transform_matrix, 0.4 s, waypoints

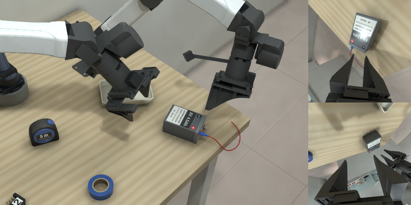R 365 143 122, 52 36 -78, -23 93 28, 75. L 474 309 89, 17 -46 -87, -39 78 -49, 31. Camera 874 -410 921, -44 54 -72, 73 68 6
right matrix: -0.822 -0.231 0.520 0.365 -0.036 0.933 0.358 0.143 -0.568 0.276 -0.776 0.122; gripper: 0.075
left matrix: -0.906 -0.388 0.172 0.474 -0.422 0.780 -0.462 0.309 0.045 -0.491 -0.870 0.089; gripper: 0.031

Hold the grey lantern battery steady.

right matrix: -0.787 -0.328 0.522 0.369 -0.115 0.910 0.398 0.209 -0.606 0.253 -0.755 0.094
left matrix: -0.884 -0.441 0.158 0.493 -0.455 0.730 -0.510 0.312 0.110 -0.523 -0.845 0.078
